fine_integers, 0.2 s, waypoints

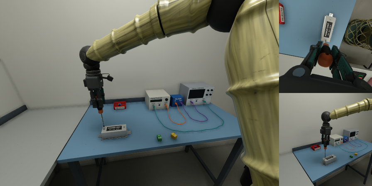R 640 108 231, 0 0 -100, -100 10 0, 31. Base. Camera 141 -18 482, 91 -17 -39, -18 -98 0
64006,10806,23132,21079,-23286,6,3080,0,0,0

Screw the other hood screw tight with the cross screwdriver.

64241,10848,23514,26087,-17496,5,2179,-5,2,-4
